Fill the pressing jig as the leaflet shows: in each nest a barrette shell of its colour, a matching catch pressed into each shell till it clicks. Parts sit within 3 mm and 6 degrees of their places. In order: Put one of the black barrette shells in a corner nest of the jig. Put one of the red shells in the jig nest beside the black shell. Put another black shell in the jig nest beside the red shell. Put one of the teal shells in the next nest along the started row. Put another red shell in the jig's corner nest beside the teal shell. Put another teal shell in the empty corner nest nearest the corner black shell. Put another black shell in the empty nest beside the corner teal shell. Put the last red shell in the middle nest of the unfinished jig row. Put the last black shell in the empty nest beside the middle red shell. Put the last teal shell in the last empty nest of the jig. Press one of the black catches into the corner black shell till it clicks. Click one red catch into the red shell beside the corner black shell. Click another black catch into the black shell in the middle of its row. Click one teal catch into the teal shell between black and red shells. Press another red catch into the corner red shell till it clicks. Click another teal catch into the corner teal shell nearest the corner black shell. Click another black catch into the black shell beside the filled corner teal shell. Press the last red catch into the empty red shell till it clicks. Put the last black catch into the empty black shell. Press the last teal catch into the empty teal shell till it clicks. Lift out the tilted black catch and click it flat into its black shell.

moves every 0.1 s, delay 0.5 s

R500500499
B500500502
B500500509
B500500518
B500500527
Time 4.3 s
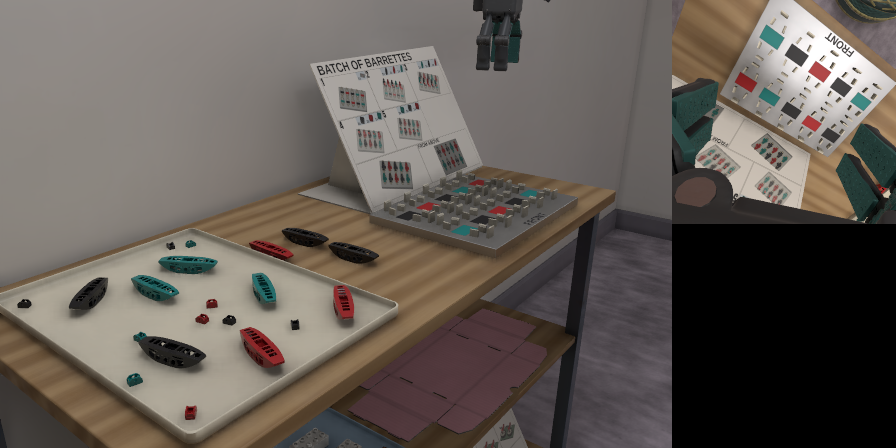C521 R574538544500600500460500408112e689450566

R498499499 B500500536
B500500544
R499500498 B500500552
B500500558
B500500564
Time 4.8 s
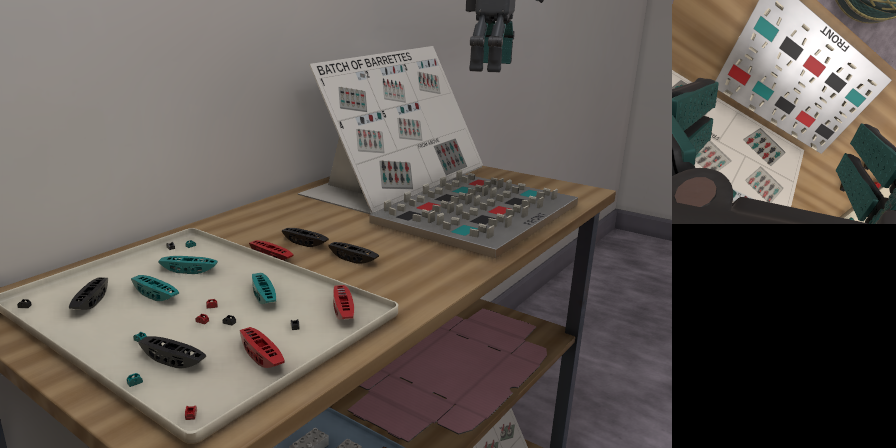C521 R570538541500600499462500407112e684450566

B500500569
R499499498 B500500574
B500500578
B500500581
B500500582
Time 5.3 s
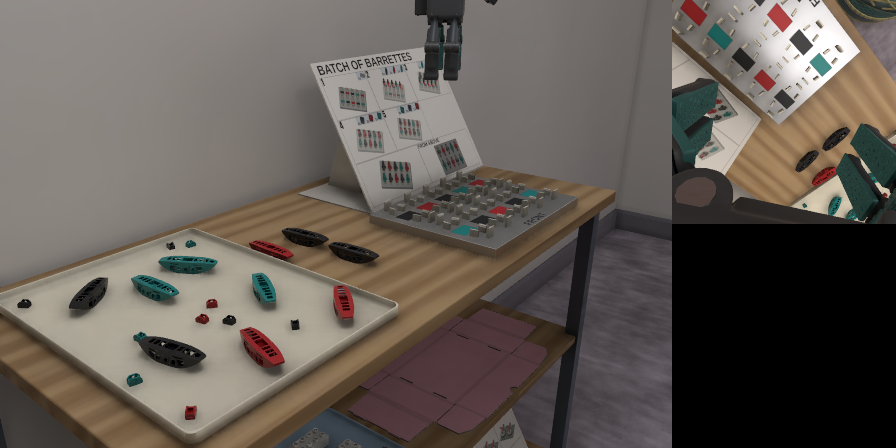C521 R546538519500600500479500402112e653450564

B500500582
B500500581
B500500580
B500500577
B500500572
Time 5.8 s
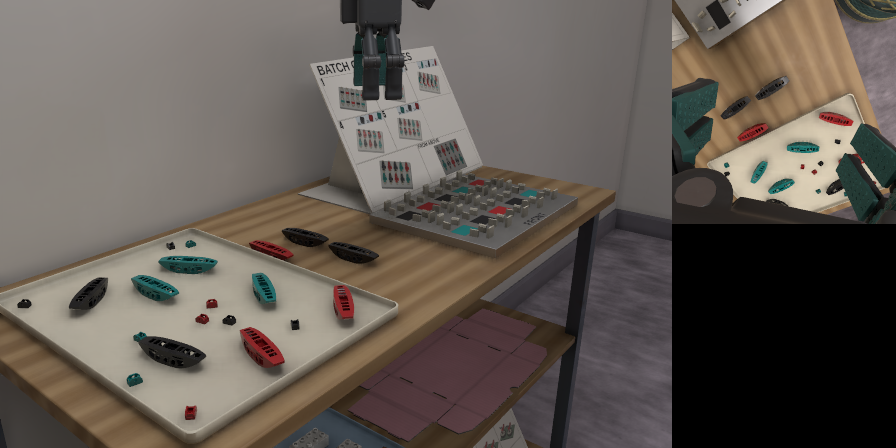C521 R513538471501600500510500401112e607449549

B500500568
B500500563
B500500557
R501500501 B500500549
R501499502 B500500542
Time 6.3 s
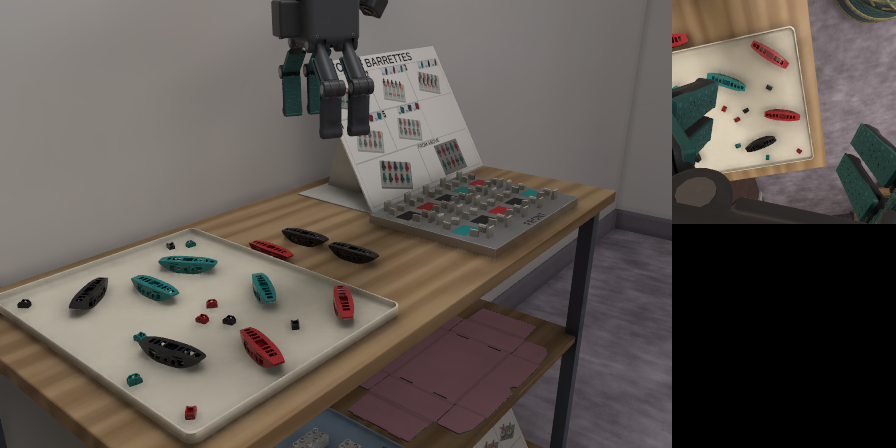C521 R497538418501600500539500408112e563449520

B500500534
B500500525
B500500516
R500500502 B501500507
B505500501
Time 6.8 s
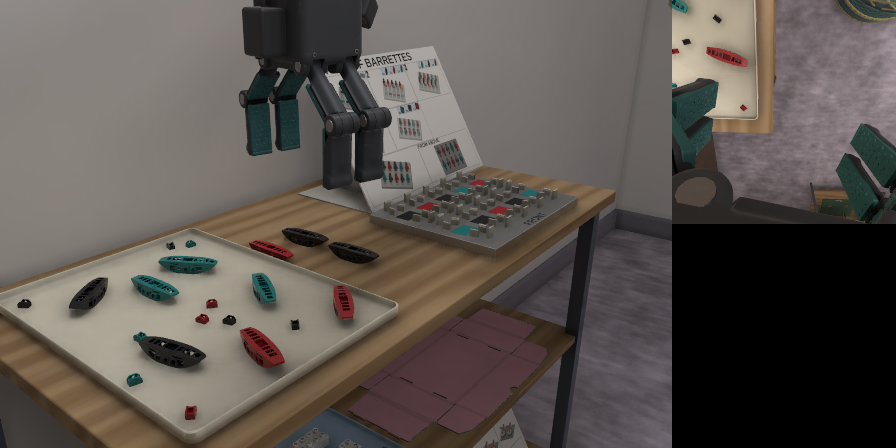C521 R496538379501600500558500419112e538449490

B513500499
B524500499
R499501498 B535500499
R499501498 B543500499
B551500499
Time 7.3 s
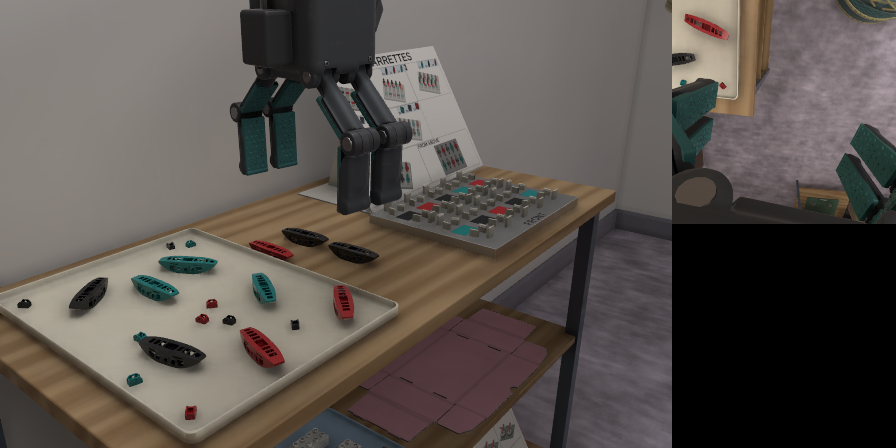C521 R497538367500600500563500423112e530450479

B558500500
B563500500
B567500500
B568500499
B567500499
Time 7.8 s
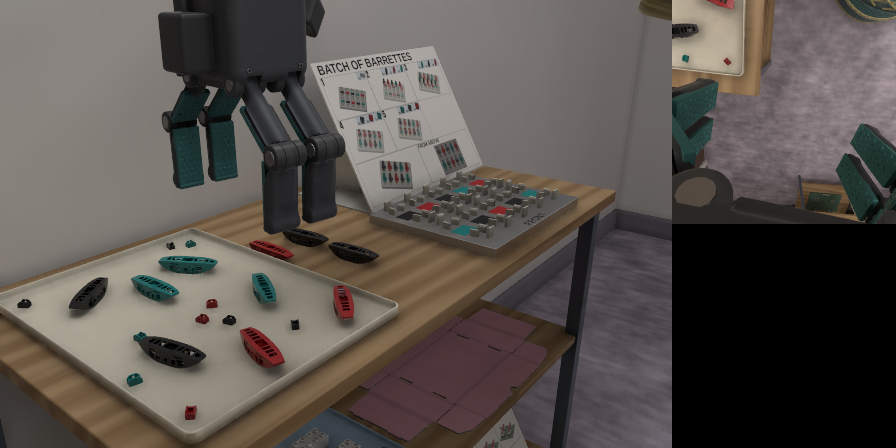C521 R484538356500600500563500423112e519450470

B565500500
B560500500
B555500500
B548500500
B539500500
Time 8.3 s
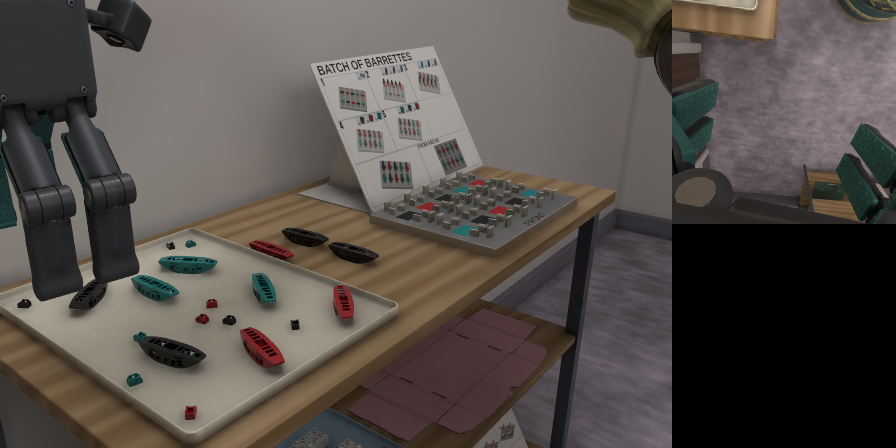C521 R457538335501600500563500422112e493450448

B529500500
B519500500
B509500500
B502500496
B499500490
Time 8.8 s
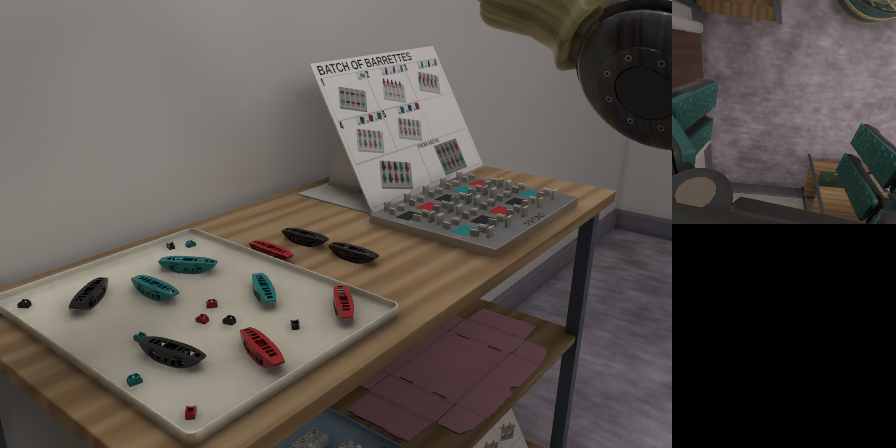C521 R433538315501600500563500422112e468450429

B499500482
B500500473
R500500501 B500500465
B500500458
B499500452
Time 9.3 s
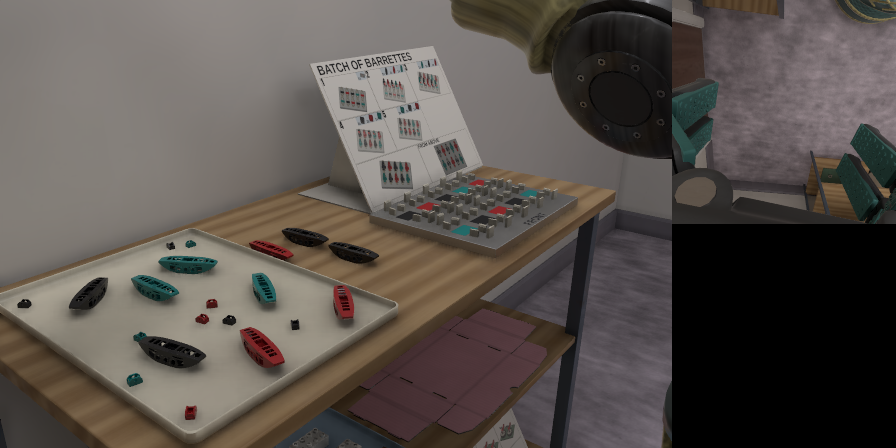C521 R428538313501600500562500422112e462450423

R501499500 B499500446
B500500439
R501499501 B501500434
B500500429
B500500426
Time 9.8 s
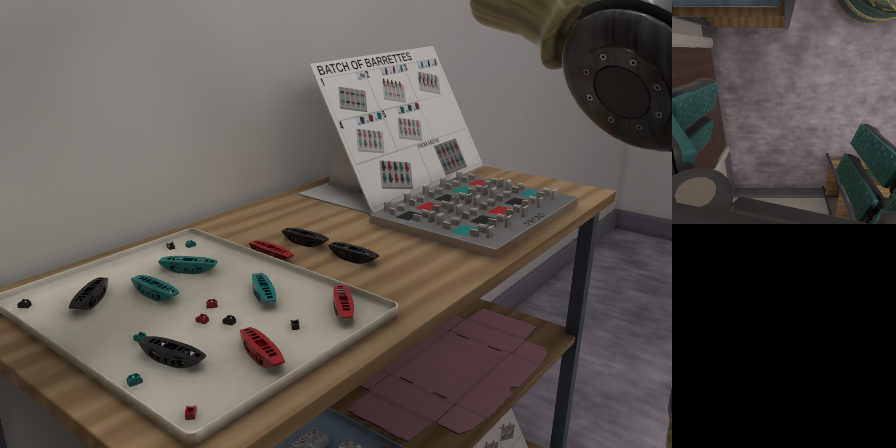C521 R427538332501600500554500416112e472450440

R501499500 B500500422
B500500418
B500500417
B500500417
B500500417
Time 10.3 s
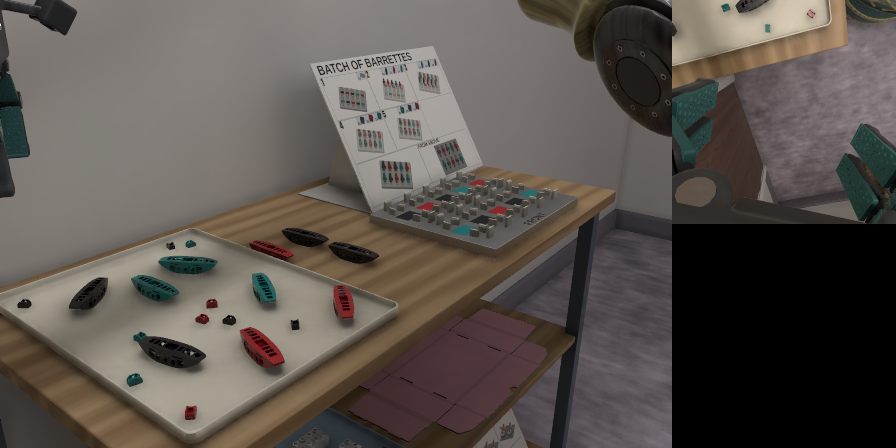C521 R432538381501600500530500405112e500450469

B500500419
B500500419
B500500421
B500500424
B500500428
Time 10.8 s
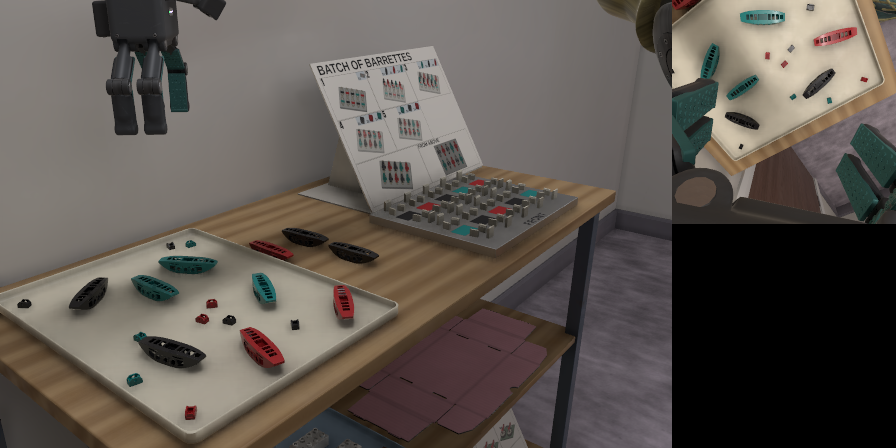C521 R454538434501600500500500400112e546450497

B500500433
B500500438
B500500443
R499500499 B500500449
B500500456
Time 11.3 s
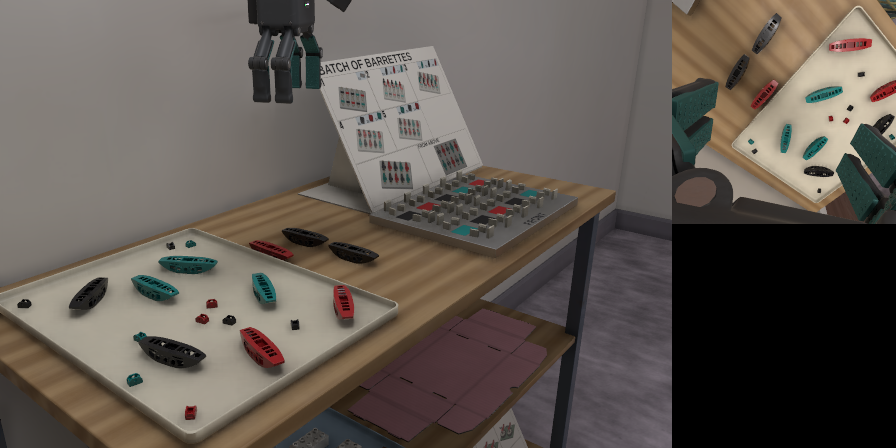C521 R489538475500600499470499405112e596450509

R499500498 B500500463
B500500471
R498499499 B500500479
B500500487
R498500499
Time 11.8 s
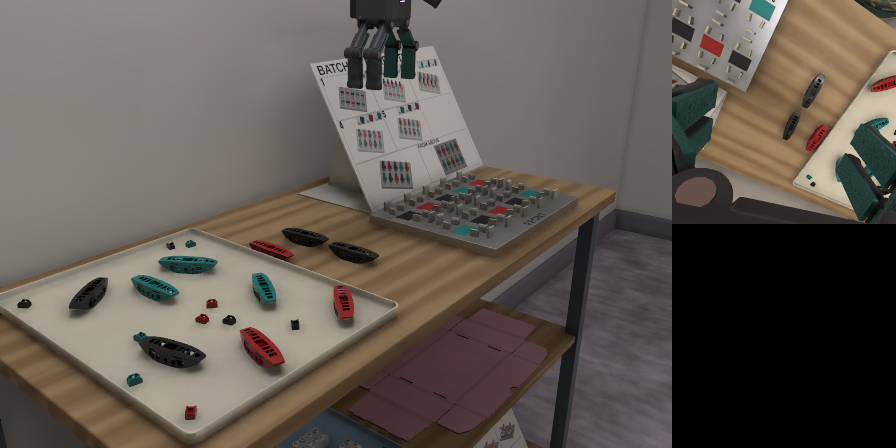C521 R520538497500600499452499412112e636450508

hold
hold
hold
hold
R494503495500500500460
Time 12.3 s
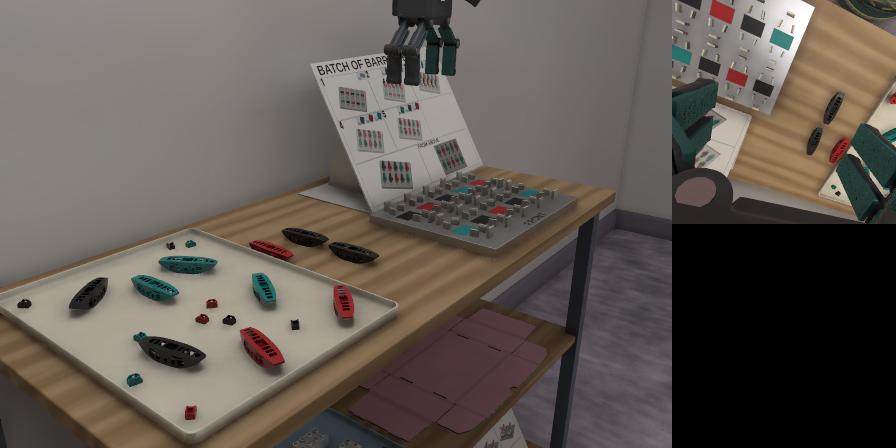C521 R536538505500600499443500418112e652450504

R486510489501500500460
R480525484501500500460
R476540481500500500460e463501506
R473557479500500501464e454508509
R471569478500500501500e443510508
R470569477e439513506
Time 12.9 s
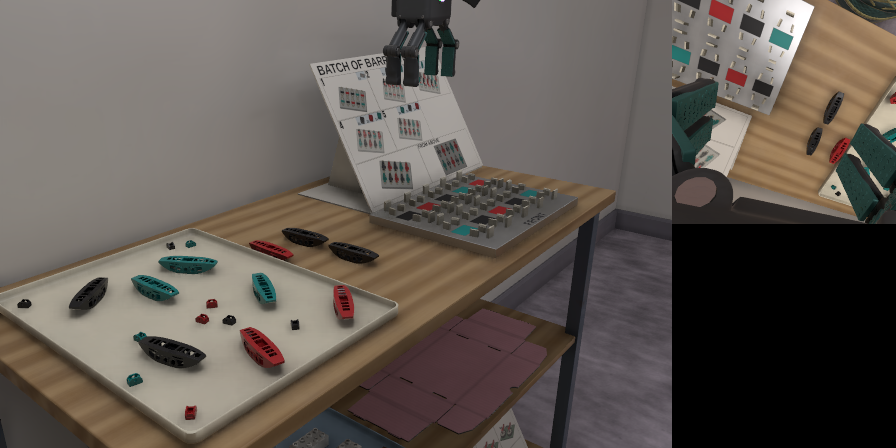C521 R535538504500600499443500418112e651449504

R470560477e442514504
R474543478e451513501
R477526481
R482513485
R487508489
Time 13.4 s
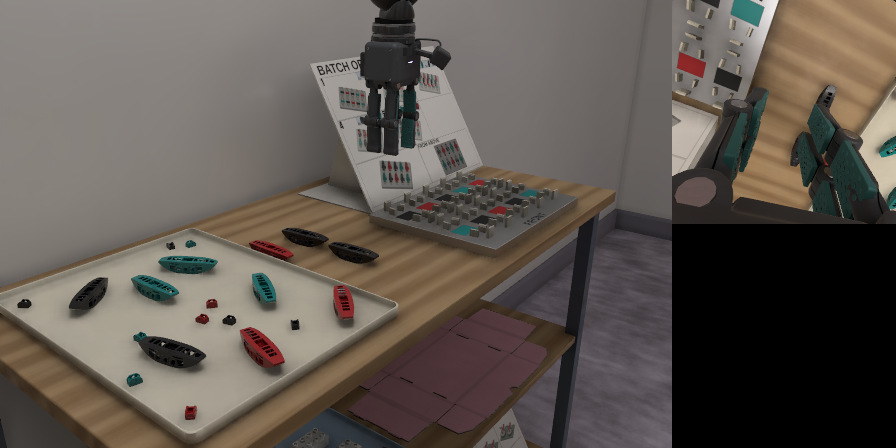C521 R522563494501600500443501418040e627450507

R493503495
hold
hold
hold
R503507497500503500500
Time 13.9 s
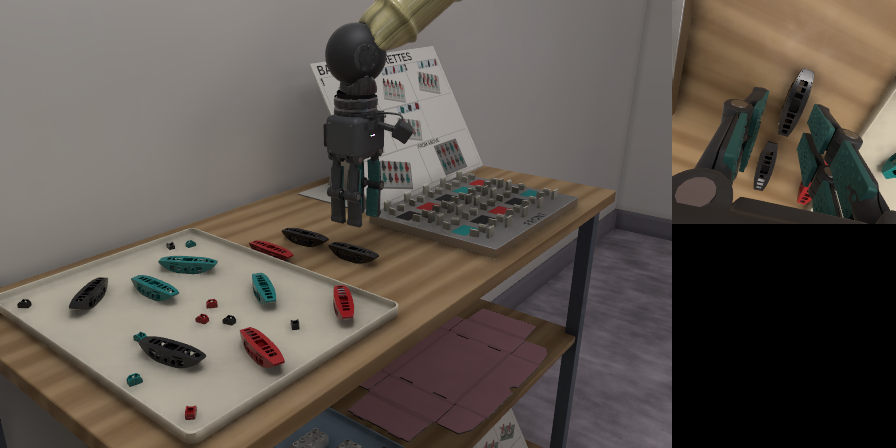C521 R508584483501600500443501418040e602454506

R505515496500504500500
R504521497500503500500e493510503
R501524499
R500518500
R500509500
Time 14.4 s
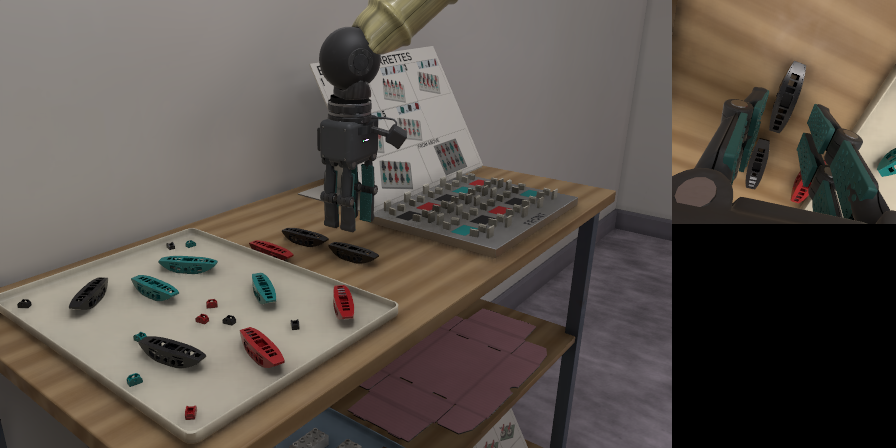C521 R507585482500600500443500418040e600455506

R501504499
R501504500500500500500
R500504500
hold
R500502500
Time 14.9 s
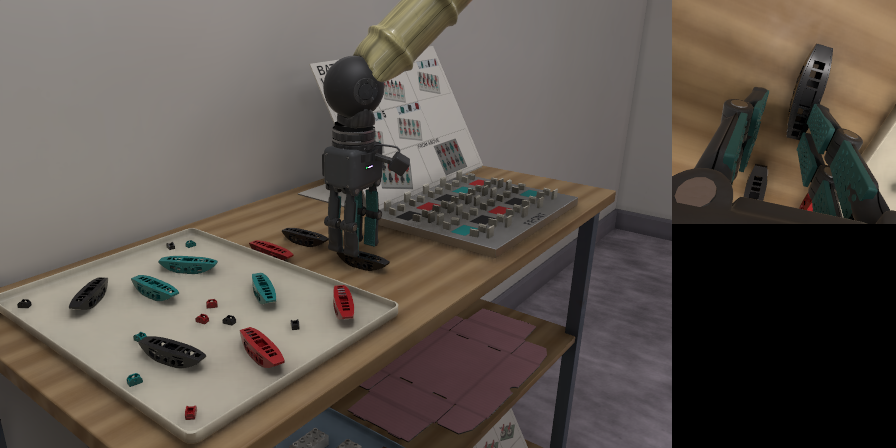C521 R508595481500600500439500420040e596458507

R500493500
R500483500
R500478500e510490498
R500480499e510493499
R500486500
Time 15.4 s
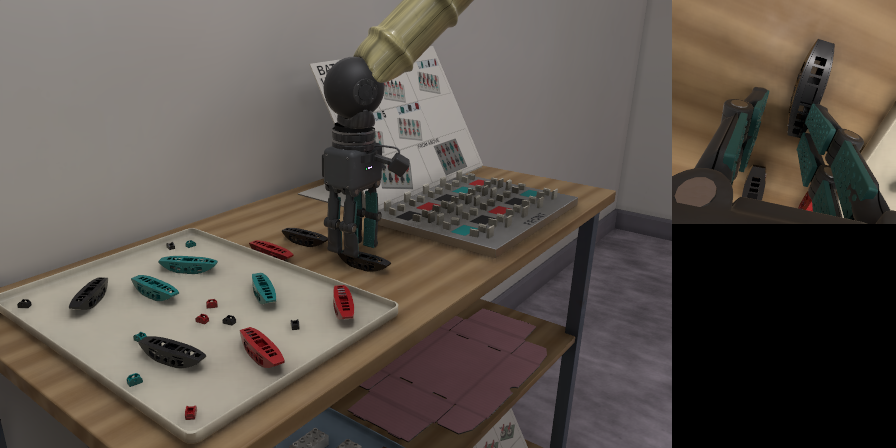C521 R508595481500600499439499420040e596459507

R500490500
R500494499
hold
hold
hold
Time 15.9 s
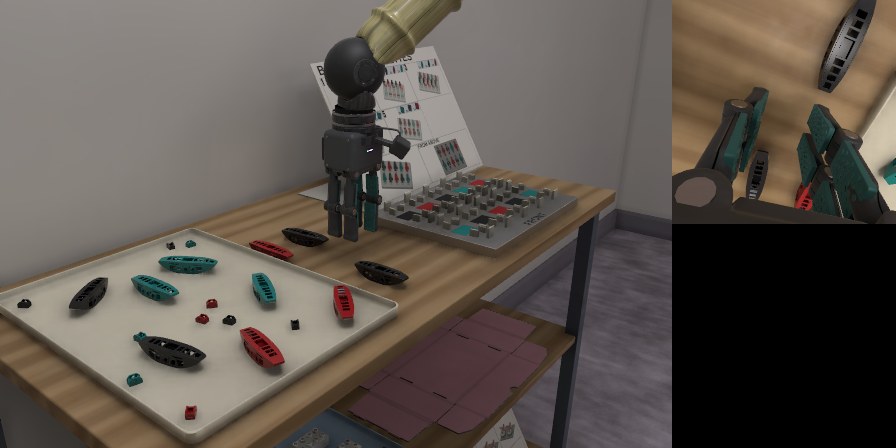C521 R508588481500600500439500420040e600455506

R505500490500501500500
R511500479500502500500e500494497
R517499466500503500500e500490495
R521499459500504500500e498487493
R518500466500503500500e497489493
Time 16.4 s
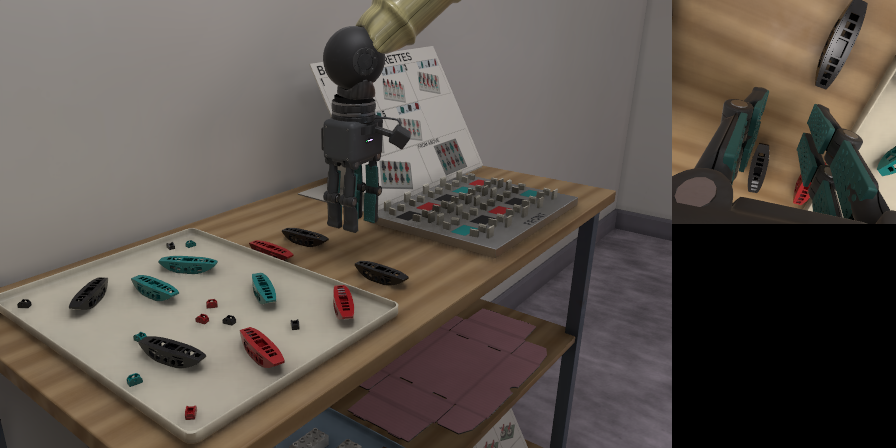C521 R508584481500600500439500420040e601454506

R511500478500502500500e497493495
R505500490
R502500497499501499500
hold
hold
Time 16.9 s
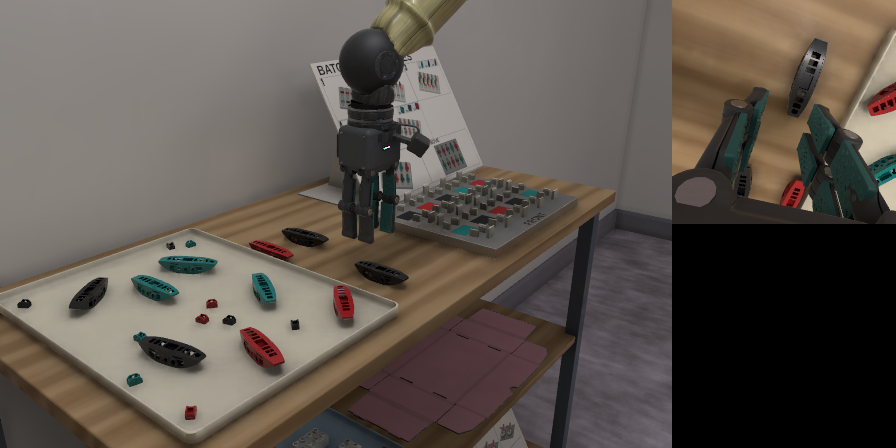C521 R515585468500600500436500423040e600450503

R499511500500499500500
R499521499
R499524499e486512503
R499520500e489511503
R500513500e493507502
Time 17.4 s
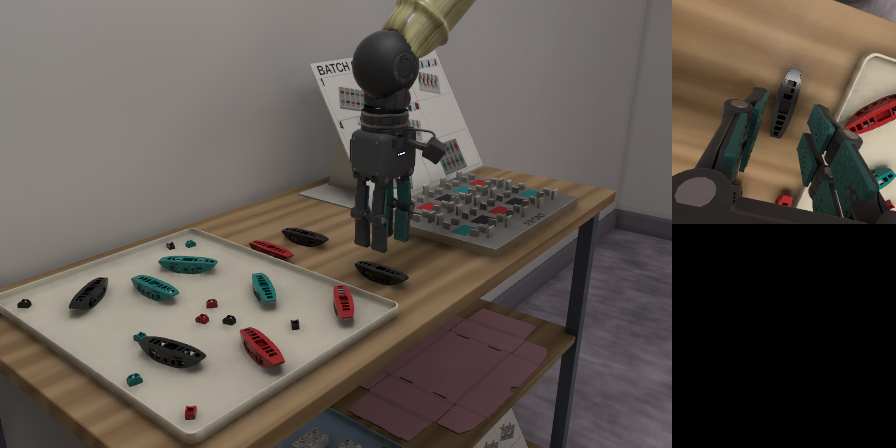C521 R518585462500600500434500425040e600448502

R500507499e496504501
R500503499
hold
hold
hold
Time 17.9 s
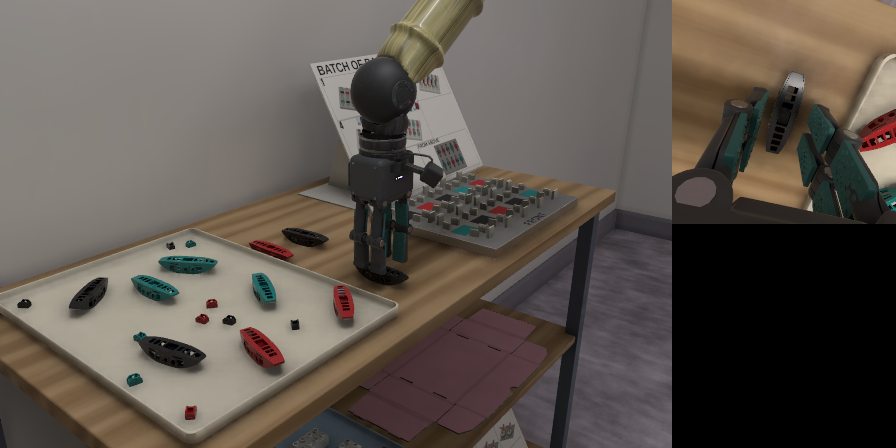C521 R518594462500600500435500424040e594452503

R500499500500500500460
hold
hold
hold
hold
R500500499
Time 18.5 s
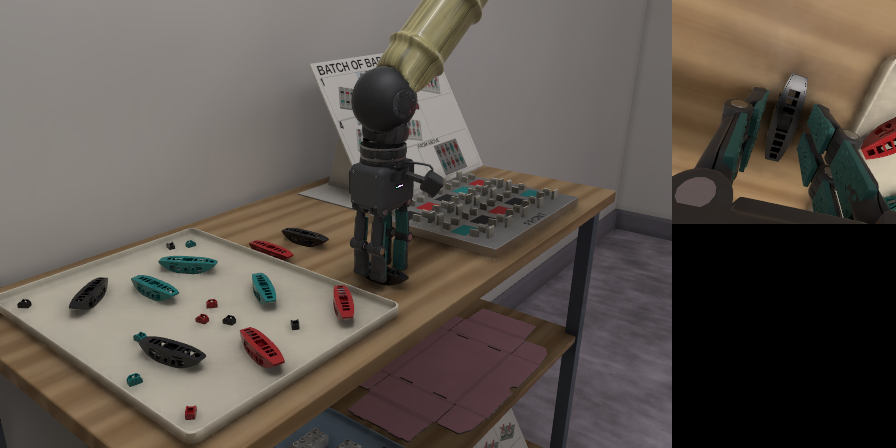C521 R518596462500600500435500424040e593453503

R500494499
R500483499
R502475505
R505474515e528492503
R508478527e536498508
R512483539e541503509
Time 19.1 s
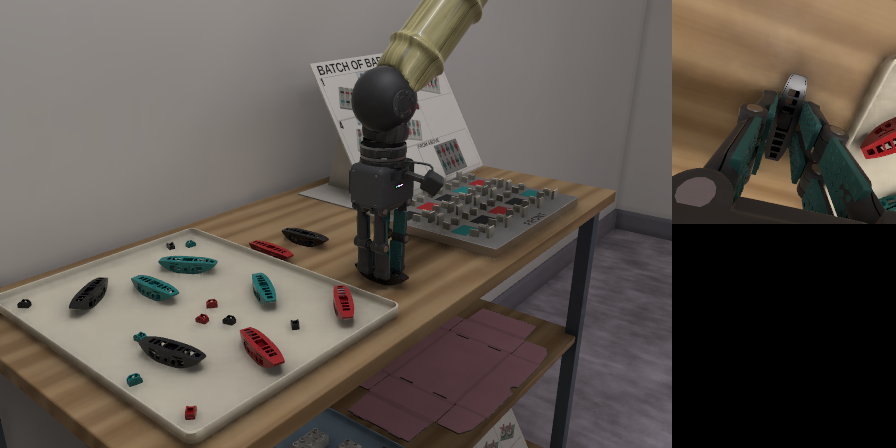C521 R518596462500600500435500424023e593453503

R515488548e544507510
R517494553501499500500e543511511
R518499556e539513510
R518501557e536514508
R517502555e531515507
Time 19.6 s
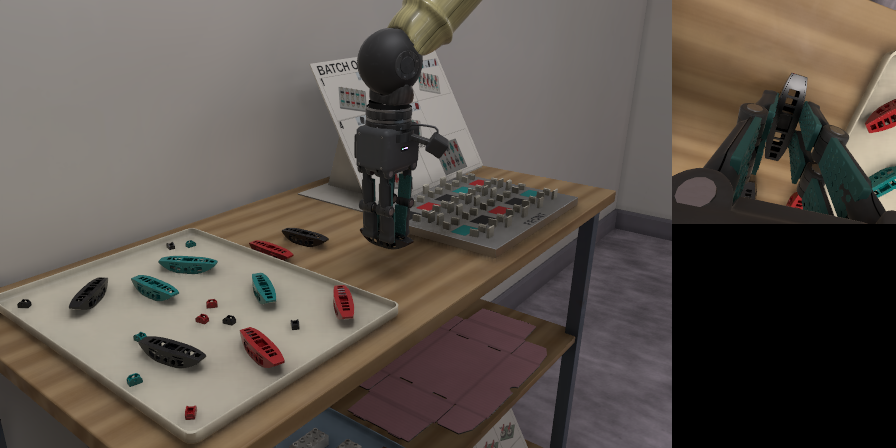C521 R520584471500600499435499424023e605449504

R516505549e525515506
R513507540e517513505
R510508529e510509503
R505505518e504505502
R502502507
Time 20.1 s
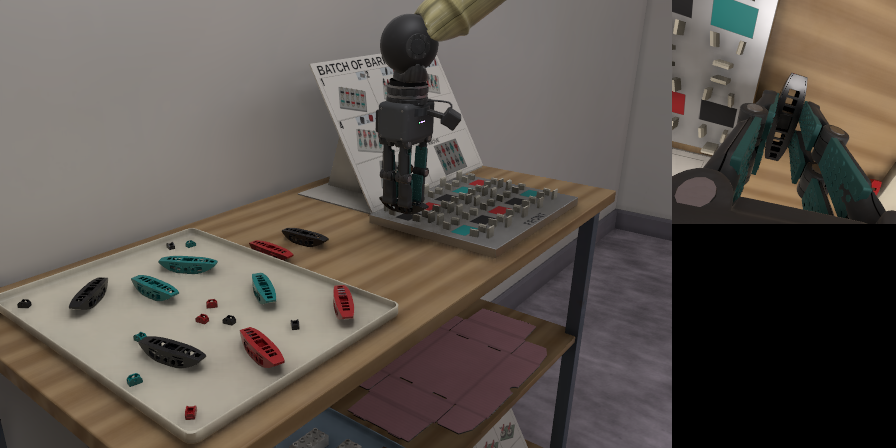C521 R530582500500600499436499423023e628456510

hold
hold
R498499499
hold
hold
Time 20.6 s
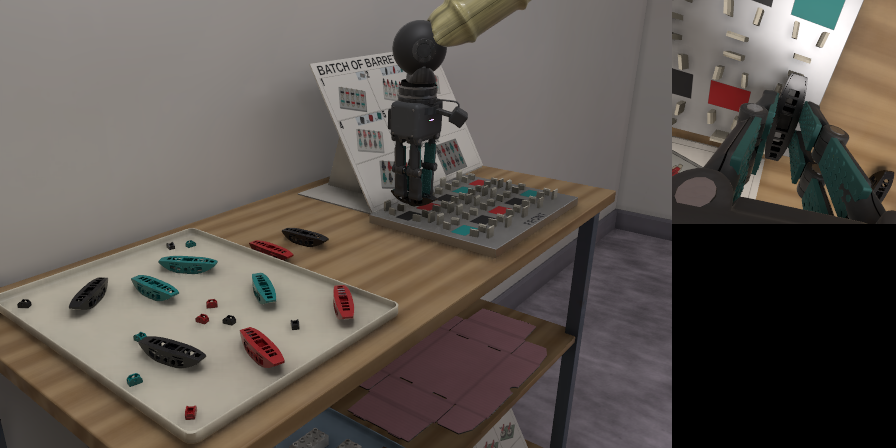C521 R535585517500600500436500423023e637462512

hold
hold
hold
R497504501
R494509503500501500500
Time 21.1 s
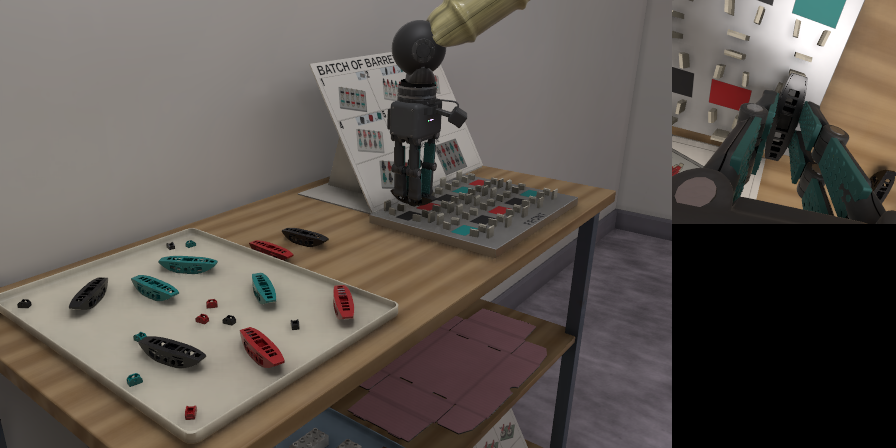C521 R535585517500600500436500423023e637462512

R495512502
R498512501
R501510500
R501509499
R500505499
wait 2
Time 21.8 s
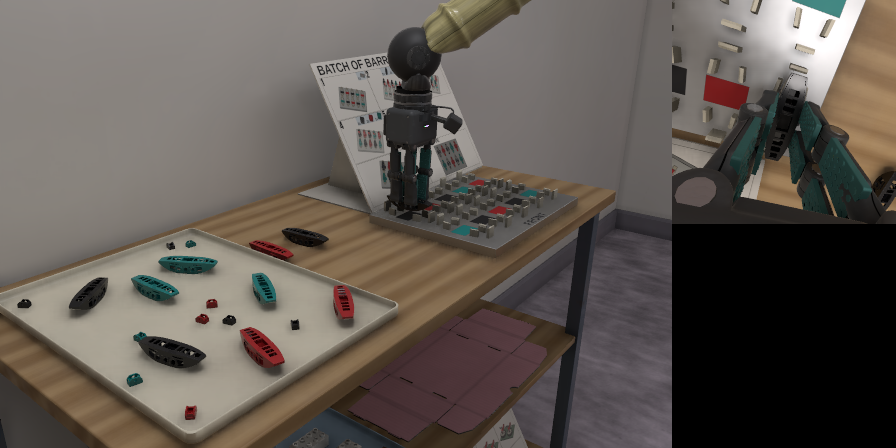C521 R534588518500600500435500424023e633463513

R500502499500500500517
hold
hold
hold
R500494500e504501500
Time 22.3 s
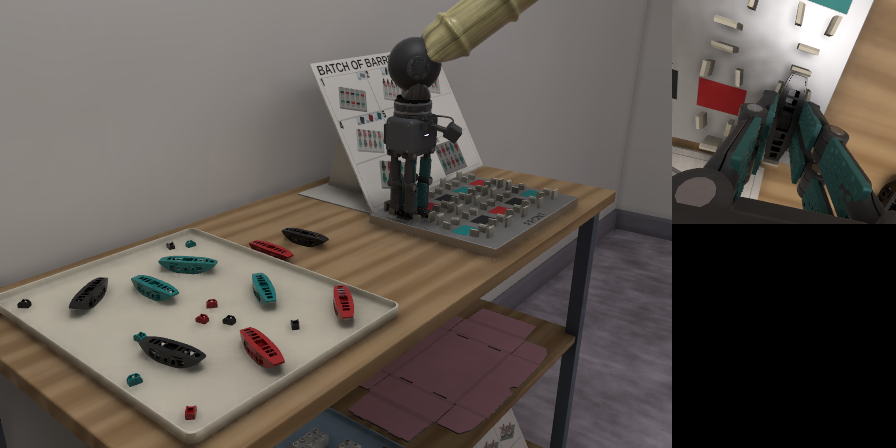C521 R534591518500600500435500424023e632464513

R500484500e508496498
R498479494500501500500e507493497
R492480483
R485485471500502500500
R479489459500504500500e474483493
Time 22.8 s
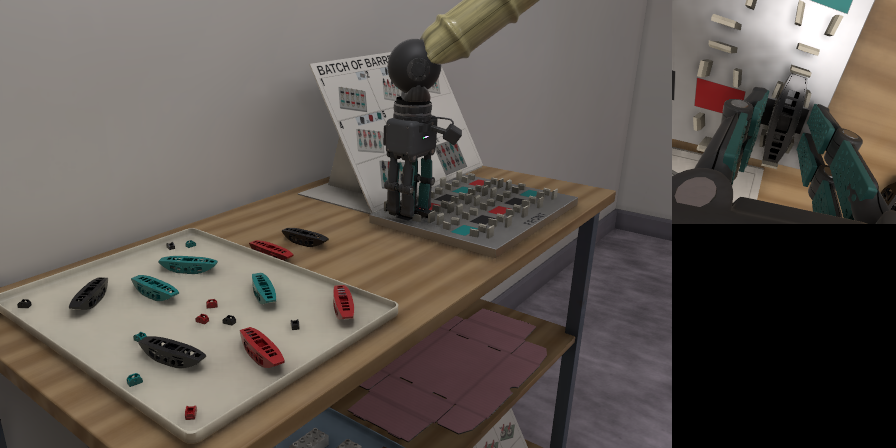C521 R534592518500600500435500424040e632464513

R476493450500505499500e466483492
R474496443500505500500e458482489
R472499441500505500500e454483488
R471499440499505500500e451485486
R471500440499505500500e449487483
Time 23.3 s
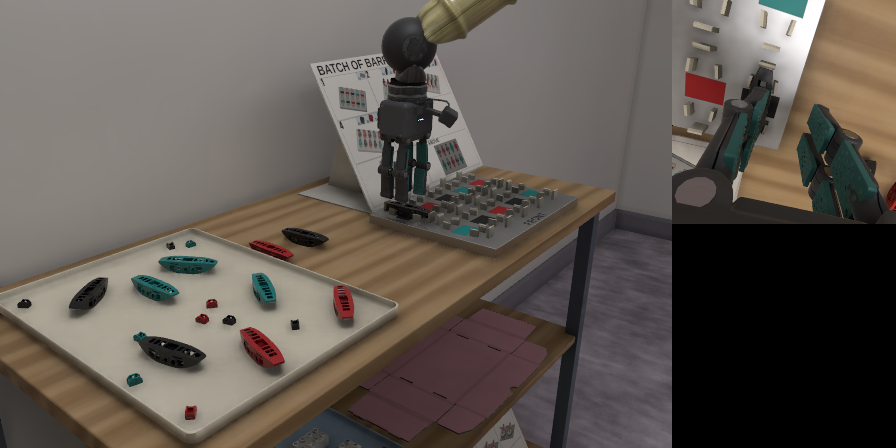C521 R530583511499600500434500425040e631459511

R470500440499505500500e447487480
R471500441499504501500e448489478
R471500441500504501500e449490475
R471500440500505500500e448492472
R471500440499505500500e450494471
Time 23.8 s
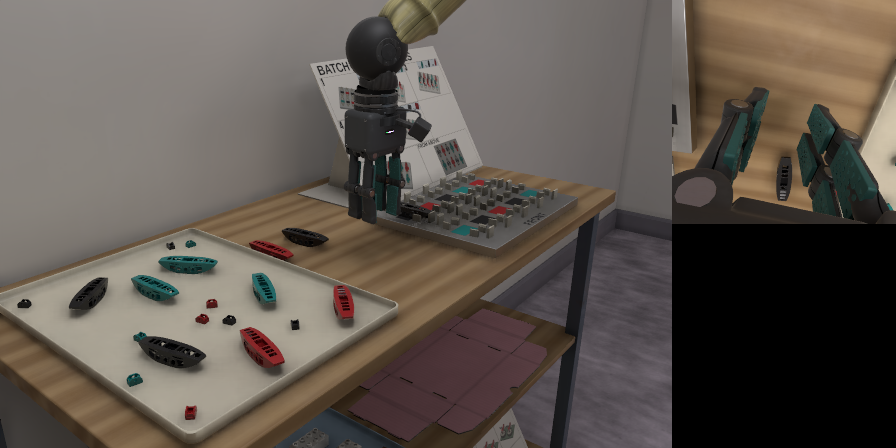C521 R516581482500600501427501432040e608450505

R470500441499505501500e451494468
R471500441499505501500e453496466
R472501444499504500500e456499466
R474503448499503500500e460501467
R479504458500502501500e468503473
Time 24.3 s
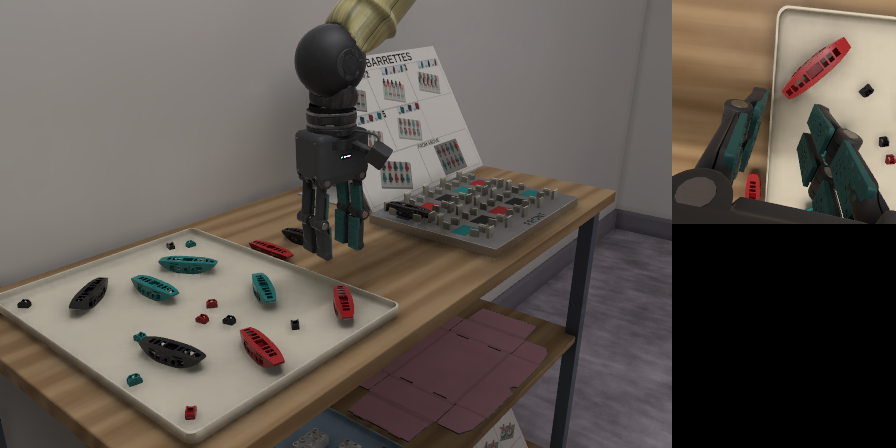C521 R499582446501600501420501439040e579443491

R485504469
R491503482
hold
hold
R500500501
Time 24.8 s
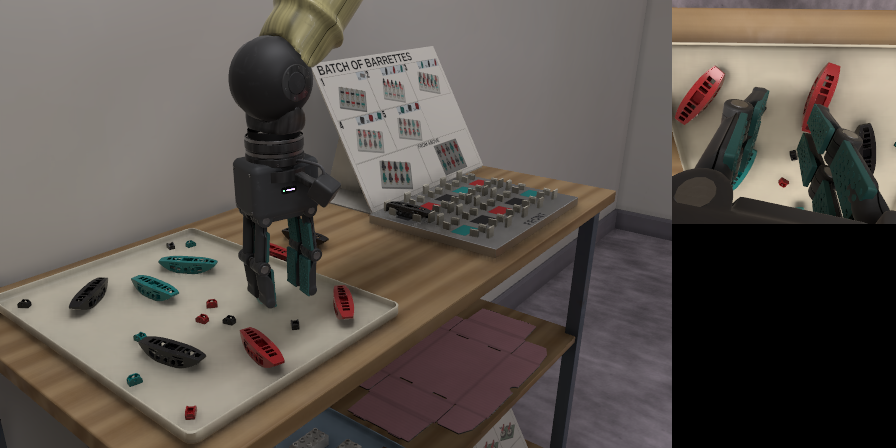C521 R484582416501600500416501446040e553441472

hold
R498506500
R496516501
R496522501e487515500
R498522501e489514501
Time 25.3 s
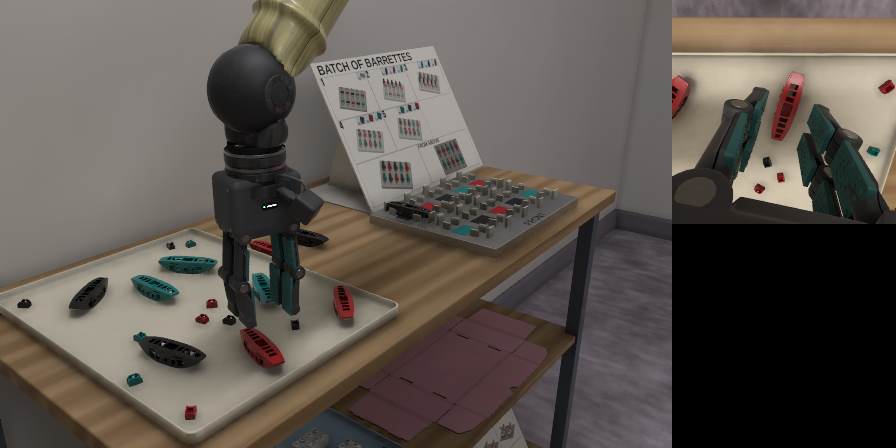C521 R481583410500600500416500446040e546442466

R500517501e492510499
R500510500e495505498
R500505499e497502499
Re498501499
hold
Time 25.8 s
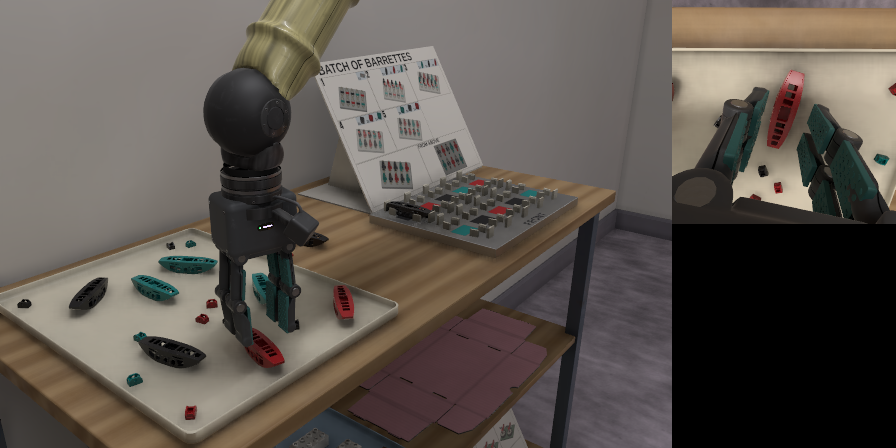C521 R480589410500600500416500446040e543446466

hold
R500500499500500500460
hold
hold
hold
hold
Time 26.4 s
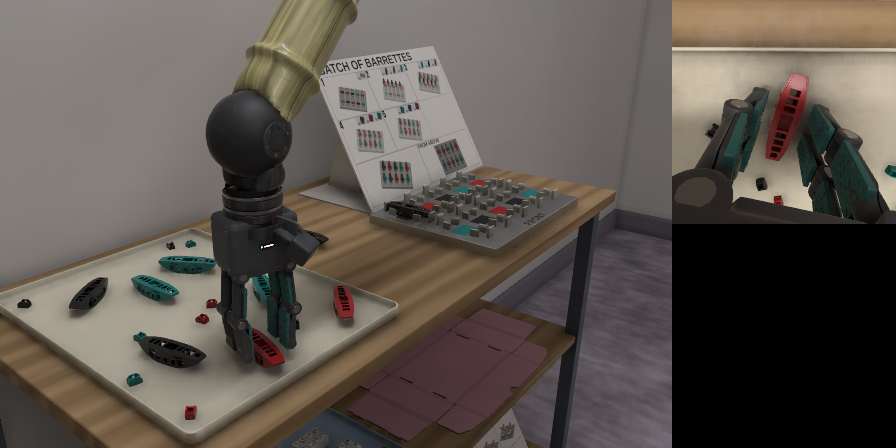C521 R480595410500600500416500446040e540449465

hold
R500493500
R500482500
R503476505
R509476515500499500500
R515480529499497500500e532492526
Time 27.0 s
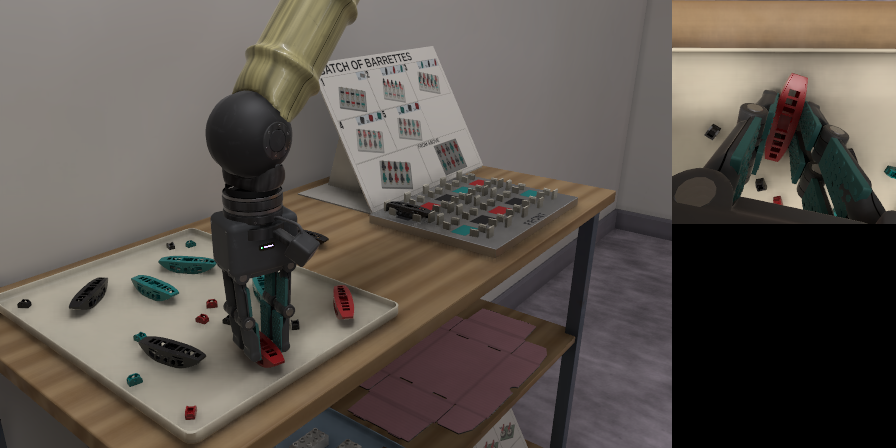C521 R480595410500600500416500446023e540449465

R522485541499496499500e540496534
R527490550500496499500e545498536
R530495555501496500500e548500536
R531498558501496500500e549503535
R531500558500496499500e550505533
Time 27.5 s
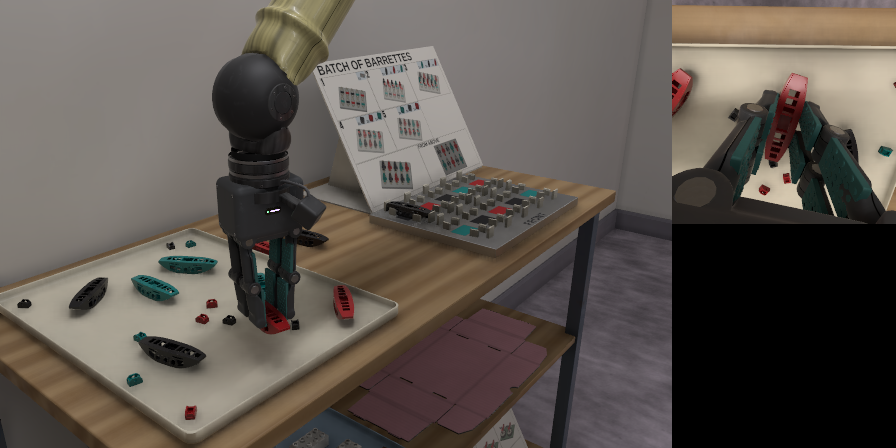C521 R482585414500600500417500445023e547443468

R531501558500496499500e552507531
R532500558501496500500e553508528
R532500559501496500500e555509526
R532500559501496499500e554511523
R531500559501496499500e553512519
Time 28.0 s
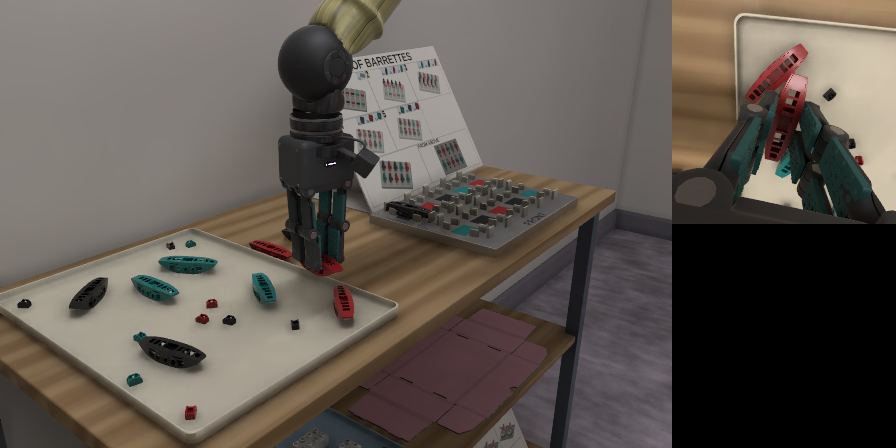C521 R497581443500600500421499438023e571442487

R530499558501495500500e553513516
R530499558501495500500e552515514
R531499559501496499500e549516512
R531500559501496499500e547516509
R530500559501496500500e544517507
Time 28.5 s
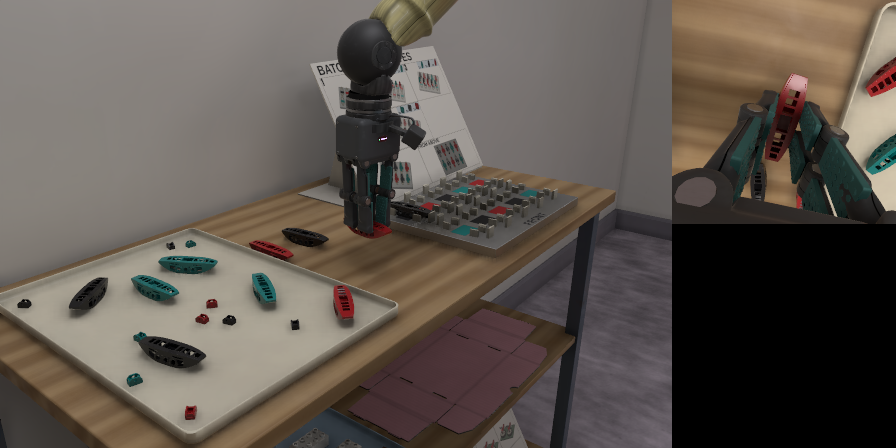C521 R513582471500600499426499433023e601448503

R529501556501496500500e539518505
R527504551501497499500e531517504
R522507542e521514503
R515507531e513509502
R509504519e508505501
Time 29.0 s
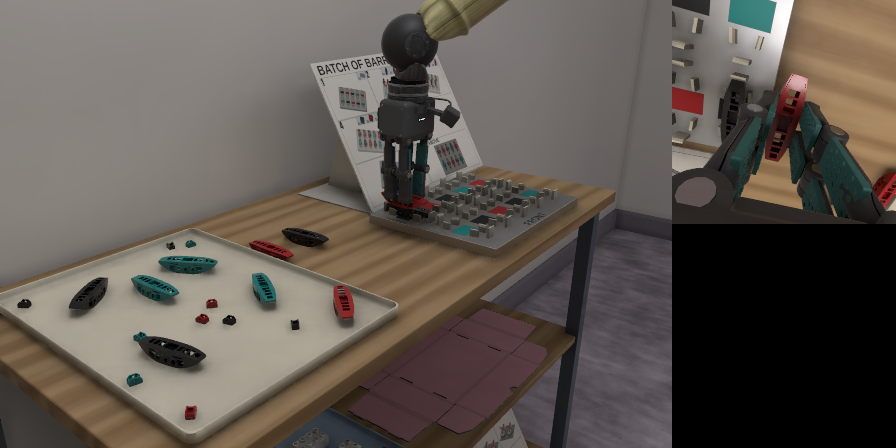C521 R532582506500600499432499426023e630457510

R504501508
hold
hold
hold
R499500499
